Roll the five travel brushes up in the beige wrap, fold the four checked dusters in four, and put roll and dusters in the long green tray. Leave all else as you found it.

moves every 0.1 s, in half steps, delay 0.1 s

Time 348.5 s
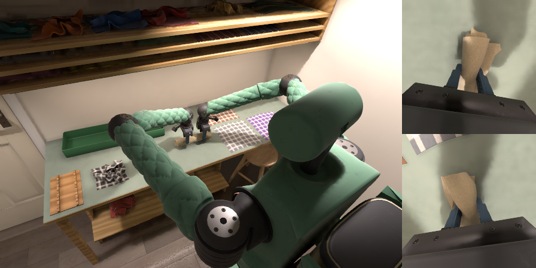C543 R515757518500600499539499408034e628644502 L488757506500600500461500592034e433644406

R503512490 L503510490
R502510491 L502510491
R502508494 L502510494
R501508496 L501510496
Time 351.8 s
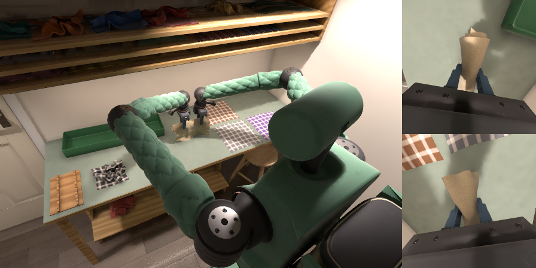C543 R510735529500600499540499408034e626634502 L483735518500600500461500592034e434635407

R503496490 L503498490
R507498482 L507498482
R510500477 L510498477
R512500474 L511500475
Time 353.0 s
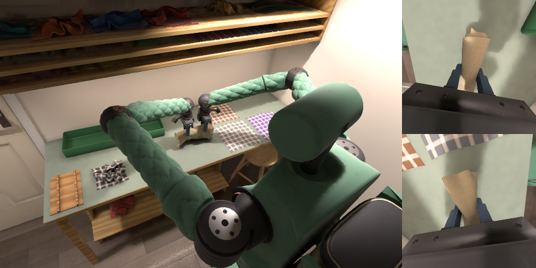C543 R516739516500600500540500408034e633634501 L489738504500600500461500592034e429633403

R512514471 L513514472
R511514472 L512516474
R512518471 L513518472
R511520472 L512520474
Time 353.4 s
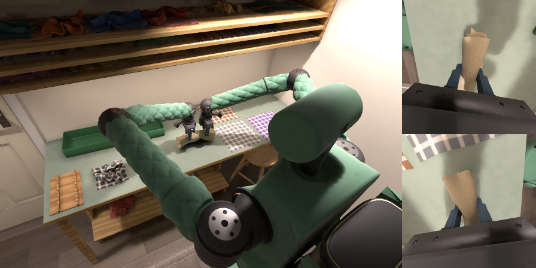C543 R519743510500600500539500408034e635636501 L492743498500600500461500592034e428634401

R511520475 L511522475
R511522475 L511522475e508522509
R510522477 L510520477e508520509
R508520478 L511518478e506522508
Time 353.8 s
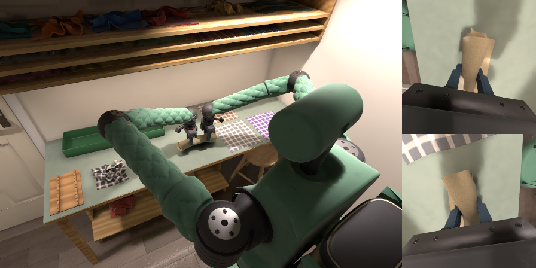C543 R522748505500600499539499408034e636638501 L495748493500600500461500592034e427636401

R508518478 L510520479e505526507
R510518479 L508520481e506524505
R508518481 L507518482
R507518482 L507516482
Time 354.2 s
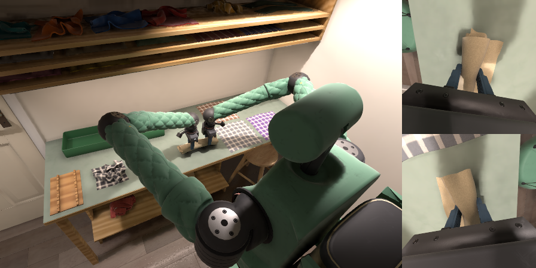C543 R524753501500600500539500408034e637641501 L497753489500600500461500592034e427638401

R507518482 L507516482
R506516484e489512501 L506516484
R506512487 L506514487
R503510490 L505512488
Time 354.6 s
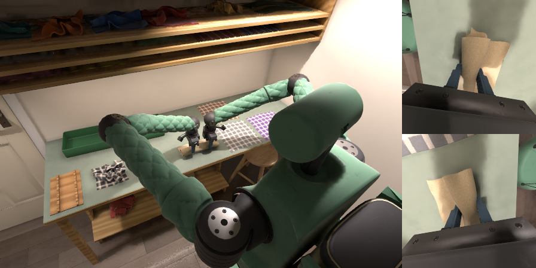C543 R525757498500600499539499408034e637643501 L498757486500600500461500592034e427640400

R503510490 L503510490
R502510491 L502510491
R502508491 L502508491
R504506493 L504506493
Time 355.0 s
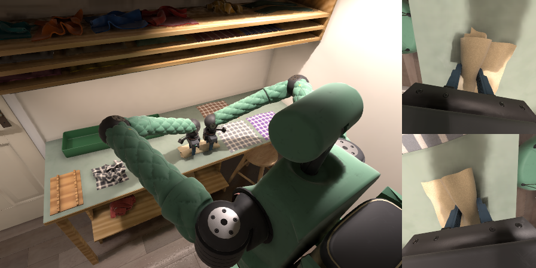C543 R526760496500600499540499408034e637644501 L499760484500600500461500592034e427642400

hold
hold
hold
R500496497488500492500 L498498499487500494500
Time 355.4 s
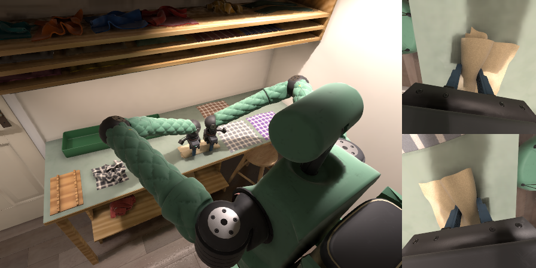C543 R526761496500600499540499408034e637645501 L499761484500600500461500592034e427643400

R498494499476500488500 L498496499474500488500
R497494500470500485500 L498494499470500485500e521538518
R498492499470500485500 L498492499472500484500
R500490497470500485500 L498492499472500484500
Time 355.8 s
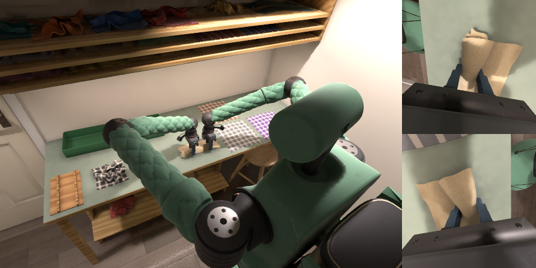C543 R526761496509598482539480410034e634647501 L499760484508598482462520590034e428647402

R500488497470500485500e457522500 L498490499470500485500
R498488499470500485500 L498488499470500485500
R497488500470500485500 L498488499470500485500e538540527
R498490499472500484500 L500488500472500487500e542540528
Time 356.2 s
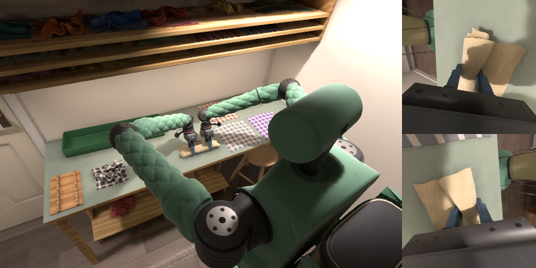C543 R526759496519590460535456417034e628650501 L499759484519590460466544583034e432654404

R500490497475500486500 L501490498475500486500e542544528
R497492497484502494500 L501494496484498491500
R497496497494502498500
hold
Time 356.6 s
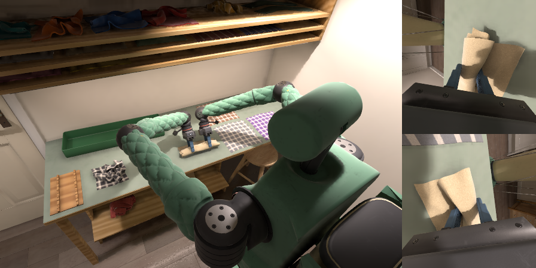C543 R526758497525581447531441426034e622654501 L499758485526581447469559575034e437659408

hold
hold
R498498499503500500500 L502498501
R499496502504500501507 L500496503503500500507
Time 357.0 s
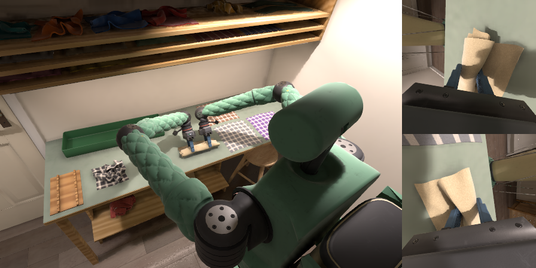C543 R526758496526580447531441426034e622654501 L499758485526581447469559575034e437659408

R497496503 L497496503
R495496503502500501508 L496496505503500503508
R495496506504500501500 L495496506503500503500
R495498509 L495496509504500501500
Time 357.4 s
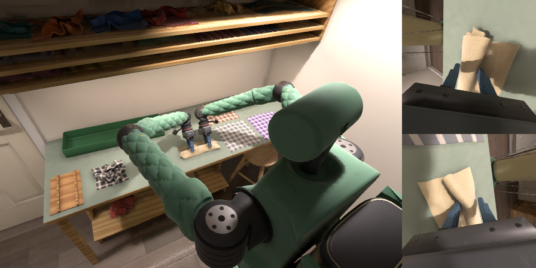C543 R525757498525582448532442425042e622653501 L498757486525582448469557576042e437659408

R494498510504500501500 L494498510506500502500
R491498513506500502500 L492498512
R491496516506500502500 L490498515504500501500
R491498516505500504503 L489498516506500502503
